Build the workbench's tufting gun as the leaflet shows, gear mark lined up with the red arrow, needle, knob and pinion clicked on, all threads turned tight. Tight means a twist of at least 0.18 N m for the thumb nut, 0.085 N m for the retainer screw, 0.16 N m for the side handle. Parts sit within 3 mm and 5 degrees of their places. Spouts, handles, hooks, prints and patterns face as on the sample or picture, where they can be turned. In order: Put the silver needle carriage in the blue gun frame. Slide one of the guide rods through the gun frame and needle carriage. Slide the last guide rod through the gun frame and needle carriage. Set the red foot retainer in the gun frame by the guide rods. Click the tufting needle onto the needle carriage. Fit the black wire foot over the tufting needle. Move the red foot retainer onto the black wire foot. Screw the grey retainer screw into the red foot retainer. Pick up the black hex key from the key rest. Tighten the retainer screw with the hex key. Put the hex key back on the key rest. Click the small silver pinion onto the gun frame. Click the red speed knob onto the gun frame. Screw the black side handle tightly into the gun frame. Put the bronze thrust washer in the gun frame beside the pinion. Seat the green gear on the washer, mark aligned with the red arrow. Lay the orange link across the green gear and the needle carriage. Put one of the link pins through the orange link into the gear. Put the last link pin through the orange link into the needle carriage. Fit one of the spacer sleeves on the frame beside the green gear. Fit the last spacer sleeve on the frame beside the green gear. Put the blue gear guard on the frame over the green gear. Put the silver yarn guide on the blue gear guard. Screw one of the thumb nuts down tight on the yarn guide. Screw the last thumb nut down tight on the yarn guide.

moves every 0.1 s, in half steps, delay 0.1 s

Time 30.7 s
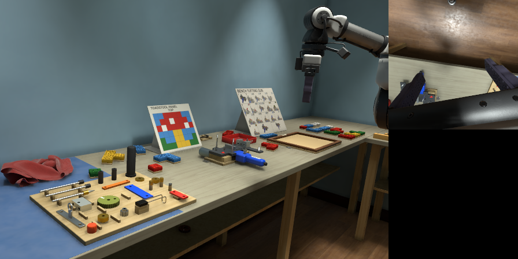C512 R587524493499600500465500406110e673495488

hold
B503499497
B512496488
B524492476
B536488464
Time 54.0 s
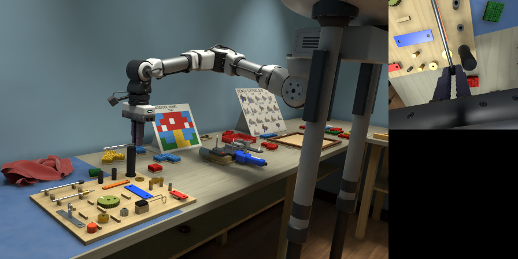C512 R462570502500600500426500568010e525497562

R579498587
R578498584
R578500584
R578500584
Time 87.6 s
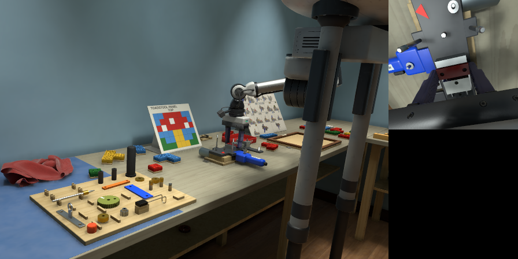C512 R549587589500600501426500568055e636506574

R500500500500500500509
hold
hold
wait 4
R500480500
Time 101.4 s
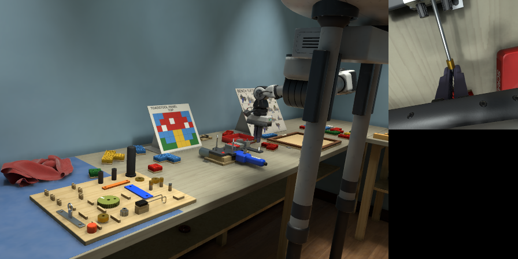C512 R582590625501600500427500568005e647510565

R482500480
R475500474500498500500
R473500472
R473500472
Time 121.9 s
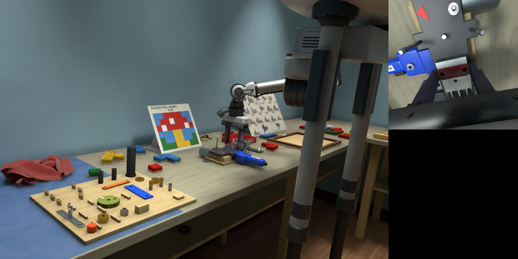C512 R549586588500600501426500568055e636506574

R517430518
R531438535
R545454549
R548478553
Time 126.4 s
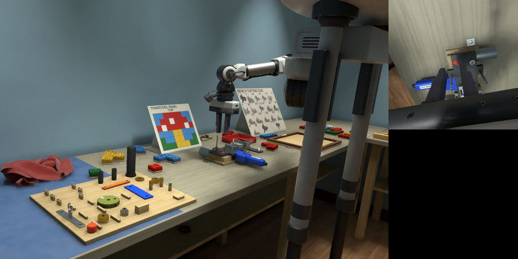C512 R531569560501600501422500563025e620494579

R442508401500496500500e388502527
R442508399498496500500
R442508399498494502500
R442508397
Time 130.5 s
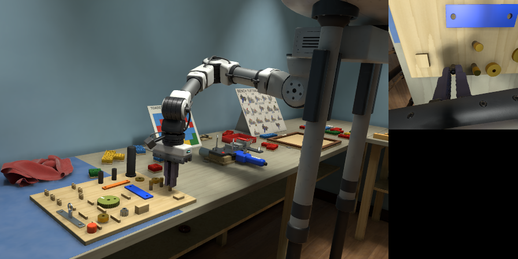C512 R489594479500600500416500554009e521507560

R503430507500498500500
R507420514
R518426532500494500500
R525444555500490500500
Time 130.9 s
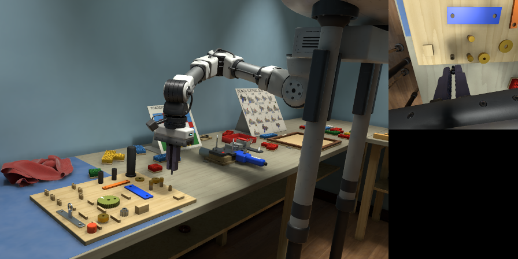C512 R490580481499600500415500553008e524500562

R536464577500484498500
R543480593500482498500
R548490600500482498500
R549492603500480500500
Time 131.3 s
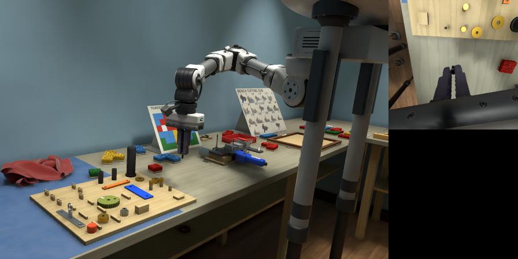C512 R498573497500600500410500543008e540495573

R549492603500480500500
R550492601500480500500
R550490601500480498500
R550492601500480498500
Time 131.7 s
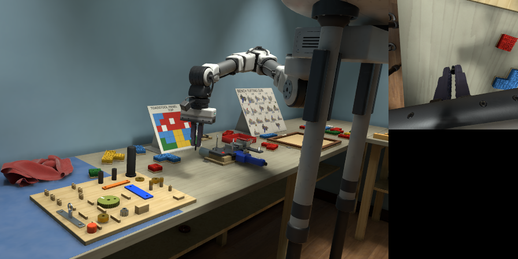C512 R508571518499600499405500530008e565495584

R552492599500482500500
R552492599502480500500
R552490599502480498500
R552490599500480498500
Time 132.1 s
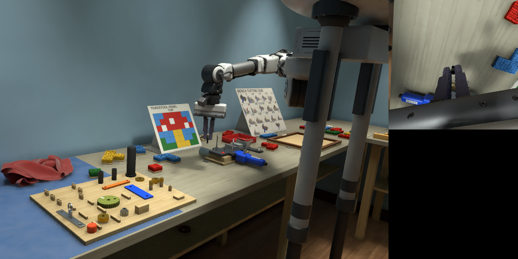C512 R519569539499600500401499516008e592496586

R552490599500480500500
R554490600500480500500
R554492600500480500500
R554492598500480500500
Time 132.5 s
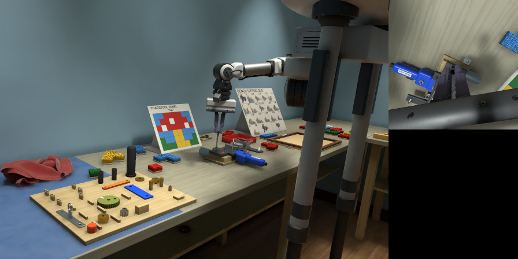C512 R530567559500600499400500503008e615497582

R554492598502480498500
R554490598502480498500
R556490598502480500500
R556490598500480500500
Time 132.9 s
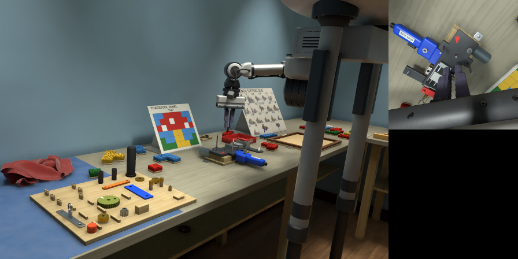C512 R542566579500600500401500489008e631499576

R557490596500480500500
R554494591500482500500
R548504580502484500500
R539520566502486498500
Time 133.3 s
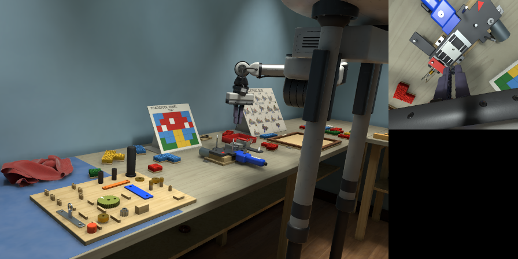C512 R553564598500600499403500476008e639502571

R525538544
R515548526500496500500
R506542510
R502528502
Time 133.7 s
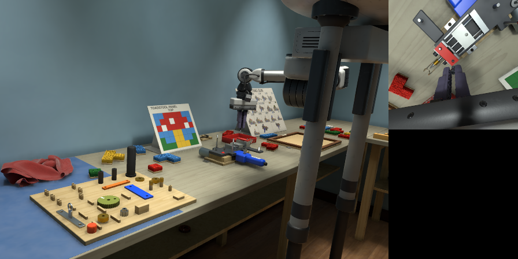C512 R558572607500600500404500470008e641506570

R500514500
hold
hold
hold
R498508500
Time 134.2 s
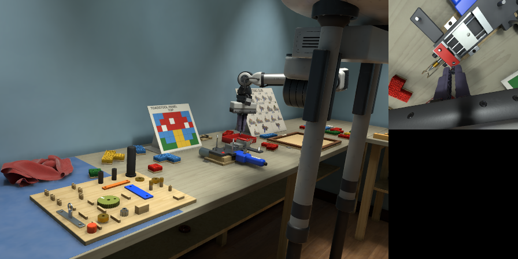C512 R559575607500600500404500470008e641508570

R498518500
R498524500
R500522500
R500520500
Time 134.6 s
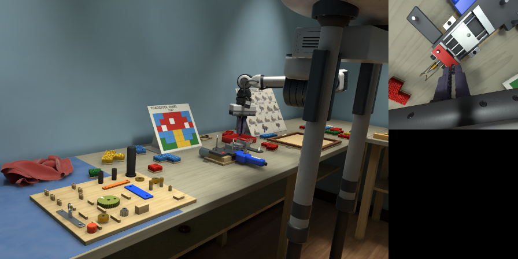C512 R558578607500600500405500470008e641509571

R500518500
R500516500
R500514500
hold
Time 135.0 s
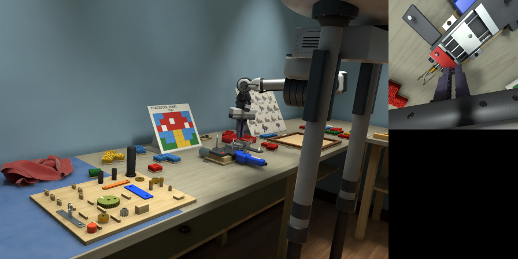C512 R558582606500600500405500470009e641511571

R500504500
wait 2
R500504500500544500500
R500504500500588500500e500506500
R500504500500612500500
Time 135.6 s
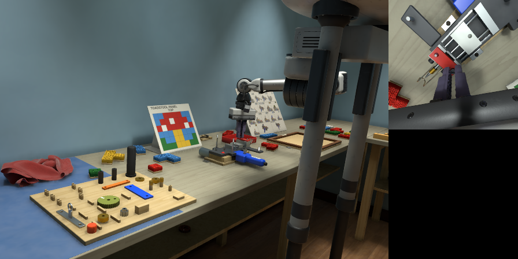C512 R558582606500600500402500480008e641511571

R500504500500616500500
R498504500500616500500
R498504500500616500500e498504502
R498504500500616500500
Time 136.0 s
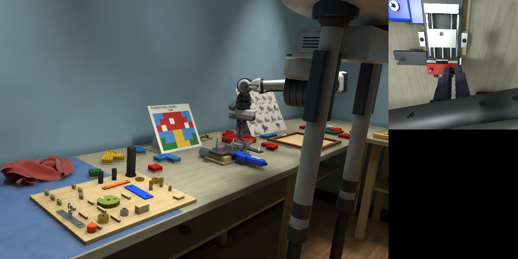C512 R558582606500600500417500556008e641511571

R498502500500616500500
R498502502500616500500
R498502502500616500500e498504502
R498502502502616500500
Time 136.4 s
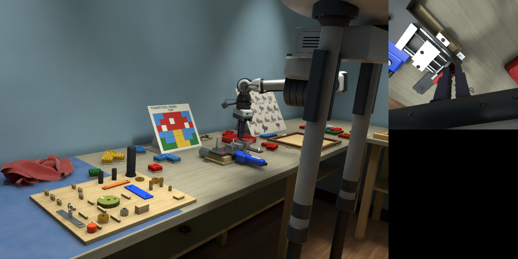C512 R559582606500600500483500598008e641511571

R498502502502616500500
R498502502502616500500
R498502502500616500500
R498502502500616500500e498502502
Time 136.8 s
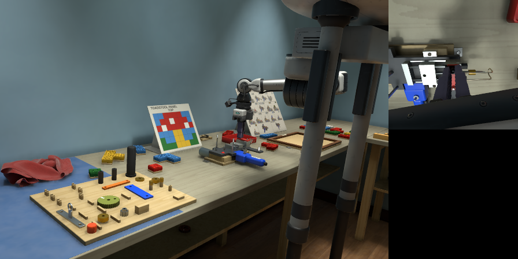C512 R559582606500600500559500581008e641511571

R497502503502616500500
R497502503502616500500
R499502504502616500500e500502500
R499502504500618500500
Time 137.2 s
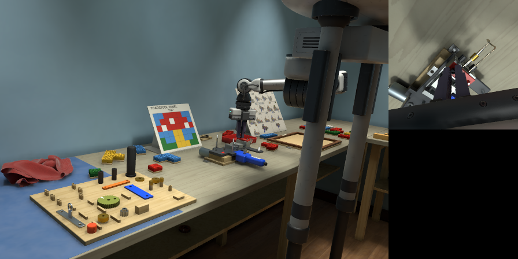C512 R558582606500600500599500513008e641511571

R499500504500618500500
R499500504502616500500
R500500502502616498500e500498500
R500500502500616498500
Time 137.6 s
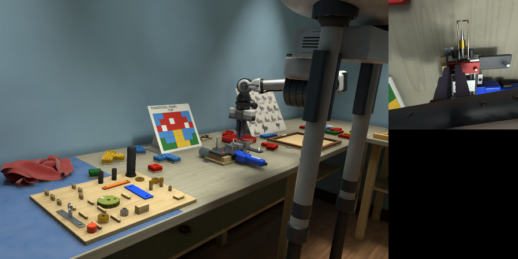C512 R558582606500600500578500437008e641511571

R500500502500608500510
R500500502500570500507
R502500502500530500500
hold
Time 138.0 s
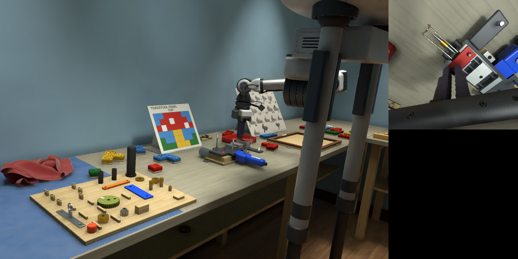C512 R558582606500600500519500402008e641510571

hold
hold
R498500500500492500500
R498500500500454500500
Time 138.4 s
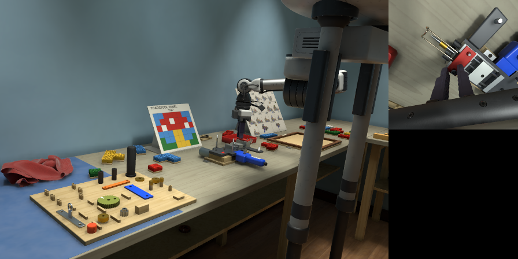C512 R558582607500600500516500401015e641510571

R500500500500412500500
R500500500500388500500
R500500500500384500500e500506500
R500500500500384500500
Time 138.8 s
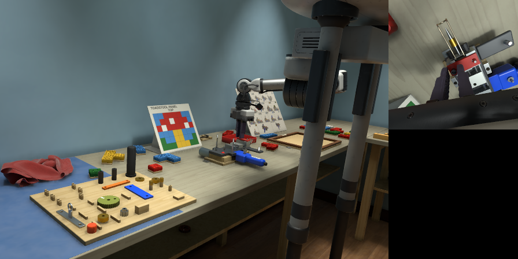C512 R558582607500600500562500422015e641510571

R500500500500384500500
R500500500500382500500
R500500500500382500500
R500500500500384500500
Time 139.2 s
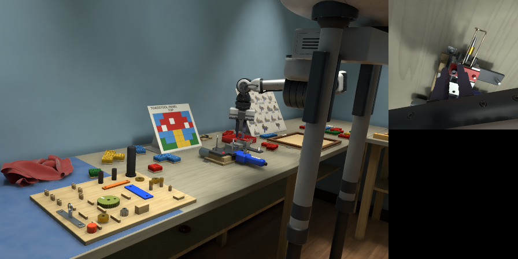C512 R558582607500600500600500492015e641511571

R500500500500384500500
R500500500500384500500
R500500500500382500500
R500500500500382500500
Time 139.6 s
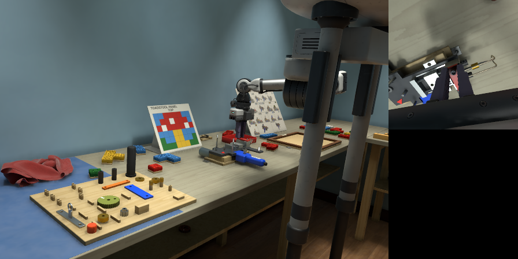C512 R558582607501600500574499567015e641511571

R500500500500384500500
R500500500500384500500
R500500500500384500500
R500500500498384500500
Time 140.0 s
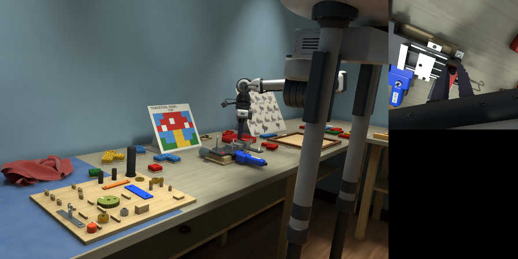C512 R558582607500600501501499600015e641511571

R500500500498384500500
R500500500500382500500
R500500500500382500500
R500500500500384500500
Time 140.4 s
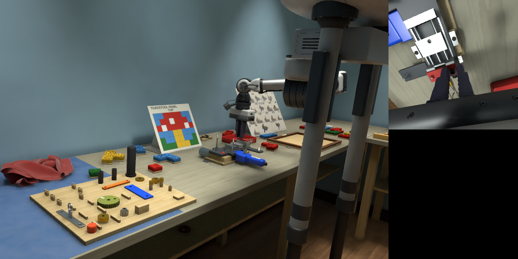C512 R558582607500600501427500569015e641511571

R500500500500384500500
R500500500500382500500
R500500500500382500500e504508499
R500500500498384500500
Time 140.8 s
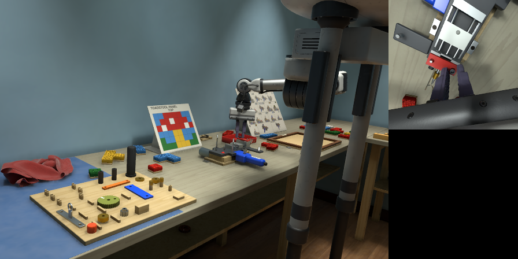C512 R558582607500600501400500493015e641511571

R502502500500392500500
R500502498500428500500
R500500500
hold
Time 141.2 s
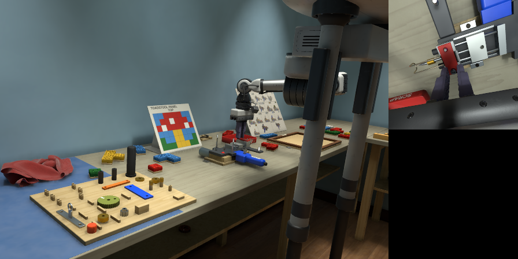C512 R558582606500600500429500430015e641512571

R500500500500500500485
hold
hold
hold
hold
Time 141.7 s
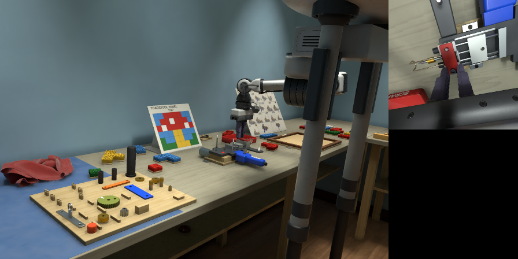C512 R558582606500600500430500428012e641512571

hold
hold
hold
R500500500500546500500
R500500500500590500500
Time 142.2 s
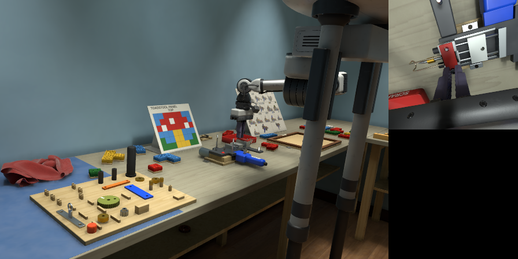C512 R558582606500600500429500430008e641512571

R500500500500614500500e502504498
R500500500500614500500
R500500500500614500500
R500500500500614500500
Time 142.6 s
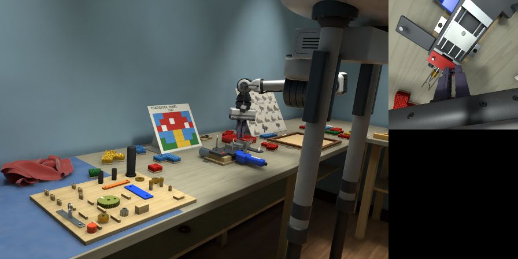C512 R558582606500600501400500500008e641512571

R500500500500616500500
R498500500500616500500e498502502
R498500500500614500500
R498500500500614500500
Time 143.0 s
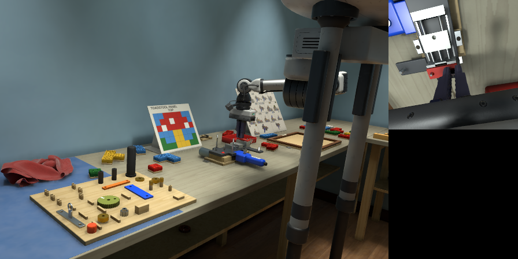C512 R558582606500600500432500573008e641512571

R498500502500614500500
R498500502500614500500e502506500
R498500502500616500500
R498500502502616500500
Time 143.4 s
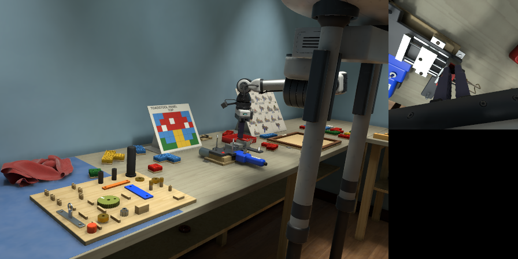C512 R559582606501600500505500600008e641512571

R498500502502616500500
R498500502502614500500
R498500502502614500500
R498500502502614500500
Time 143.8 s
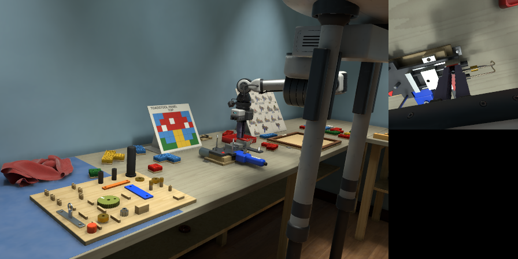C512 R558582606501600500576500565008e641511571

R497500503502616500500
R499500504502616500500e502504498
R499500504502614500500
R499498504500614500500
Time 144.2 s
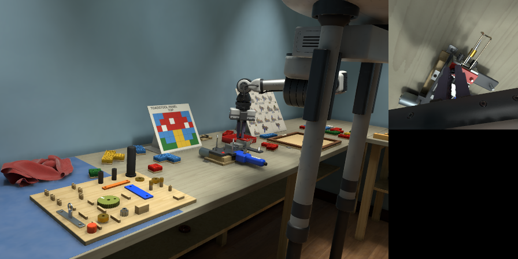C512 R558582606500600500600500490008e641511571

R500498502500614500500
R500498502502608500510
R500498502502570500507
R500498502500530500500
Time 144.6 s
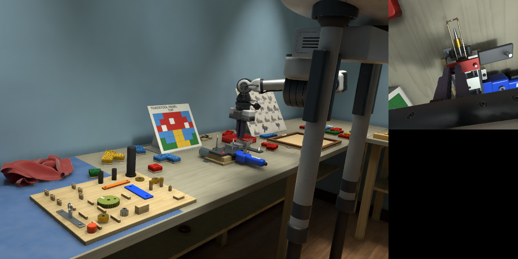C512 R558582606500600500565500424008e641511571

hold
R500500500500492500500
R500500500500454500500e498508502
R500500500500414500500
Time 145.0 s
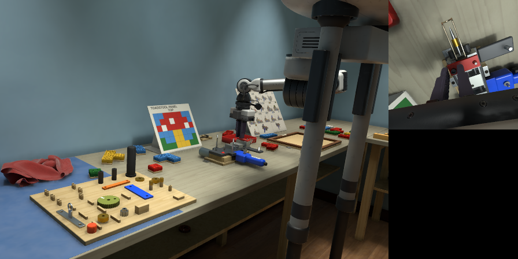C512 R558582606500600500564500423015e641510571

R500502500500390500500
R500500500502386500500
R500500500500384500500
R500500500500384500500
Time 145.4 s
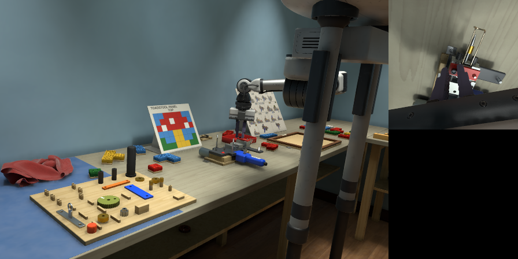C512 R558582606500600500599500488015e641511571

R500500500500386500500
R500500500500386500500
R502500500500386500500
R500500500500384500500
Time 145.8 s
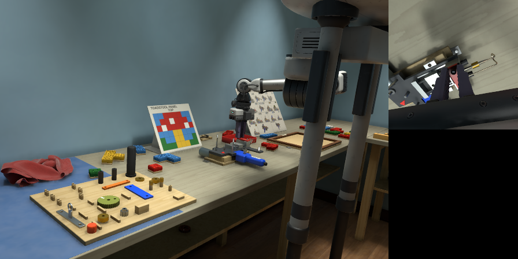C512 R558582606500600500577500564015e641511571

R500500500500384500500
R500500500500384500500
R500500500500386500500
R500500500500386500500
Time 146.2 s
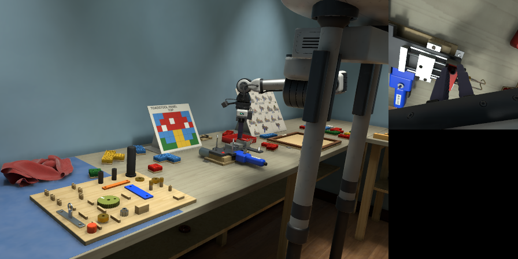C512 R558582606500600500506499600015e641511571

R500500500500386500500e500506500
R500500500500386500500
R500500500500386500500
R500500500500384500500
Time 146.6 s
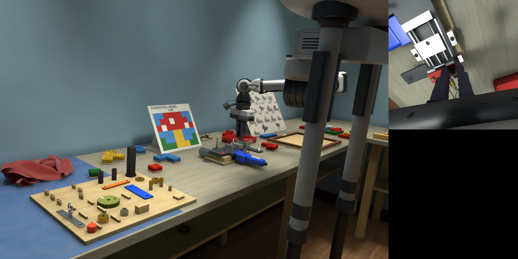C512 R558582606500600501433500574015e641512571

R500500500498384500500
R500500500498386500500
R500500500500386500500
R500500500500384500500
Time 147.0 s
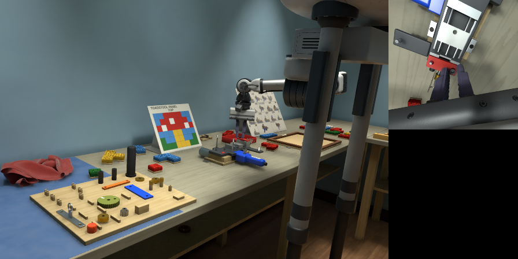C512 R558582606500600500400500503015e641512571

R500500500500384500500
R500500500500392500500
R500500500500430500500
hold
